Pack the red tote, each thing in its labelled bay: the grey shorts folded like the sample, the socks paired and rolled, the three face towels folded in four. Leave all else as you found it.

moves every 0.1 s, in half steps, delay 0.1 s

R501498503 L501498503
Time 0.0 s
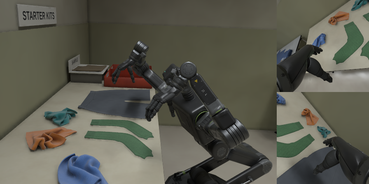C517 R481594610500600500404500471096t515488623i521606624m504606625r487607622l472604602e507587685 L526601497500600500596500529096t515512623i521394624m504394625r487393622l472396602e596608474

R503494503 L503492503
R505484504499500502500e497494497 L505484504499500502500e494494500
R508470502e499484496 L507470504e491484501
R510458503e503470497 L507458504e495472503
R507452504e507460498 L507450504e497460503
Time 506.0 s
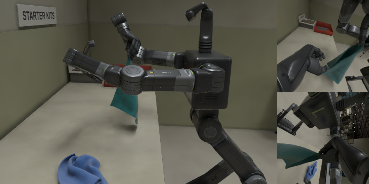C517 R491550565484587454594500466000t516539625i522550626m504546624r488547622l472549609e502559639 L459575558573564522529500404027t515474624i521432625m504432625r488431621l473430609e495560487

hold
hold
hold
hold
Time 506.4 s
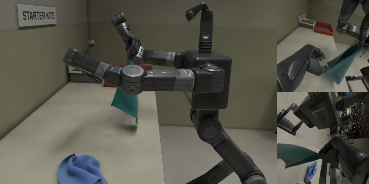C517 R491550565484587454594500466000t516539625i522550626m504546624r488547622l472549609e502559639 L459575558573564522529500404027t515474624i521432625m504432625r488431621l473430609e495560487

hold
hold
hold
hold
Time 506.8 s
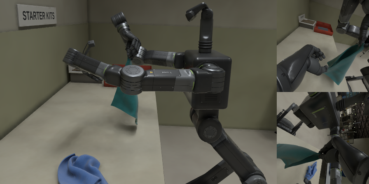C517 R491550565484587454594500466000t516539625i522550626m504546624r488547622l472549609e502559639 L459575558573564522529500404027t515474624i521432625m504432625r488431621l473430609e495560487

hold
hold
hold
hold
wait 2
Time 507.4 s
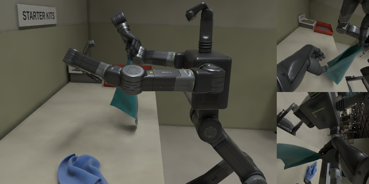C517 R491550565484587454594500466000t516539625i522550626m504546624r488547622l472549609e502559639 L459575558573564522529500404027t515474624i521432625m504432625r488431621l473430609e495560487

hold
hold
L507496504t500497500i500503500m500503500r500503500l500503500
L513494511t500496499i500501500m500501500
L520492517500502500500t501489497i500504499m500503499
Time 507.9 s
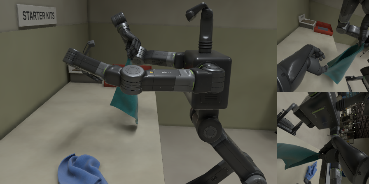C517 R491550565484587454594500466000t516539625i522550626m504546624r488547622l472549609e502559639 L459575558573564522529500404026t515474624i521432625m504433625r488432621l473430609e496560487

L526492523t500499500i501500500m500501500
L533492528500502500500t500494499i500503500m500502500e500496494
L537494529500502500500t501489497i500506499m500504499
L542494526500502500500t500502500i500499500m500501500
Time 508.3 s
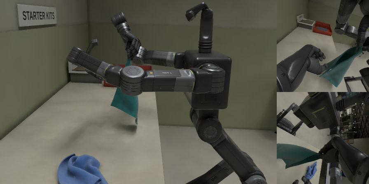C517 R491550565484587454594500466000t516539625i522550626m504546624r488547622l472549609e502559639 L462574561573564521528500404018t516468623i521435625m504435625r488434621l473432609e496561486

L543496524500502500500t499508502i500498501m500499501
L546496521500502500500m500498501
L547500517500502500500
L547508511
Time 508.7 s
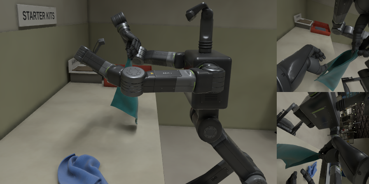C517 R491550565484587454594500466000t516539625i522550626m504546624r488547622l472549609e502559639 L471573567574565520526500404020t515470624i521435626m504436626r488434621l473432609e496561483

L544516506
L539520504501500496500
L532522504502500494500
L522522503502500494500
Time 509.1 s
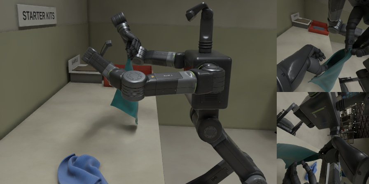C517 R491550565484587454594500466000t516539625i522550626m504546624r488547622l472549609e502559639 L479576569574564520526500403021t515471624i521435626m504435626r488434621l473432609e497565479

L514516502
L508510501
hold
hold
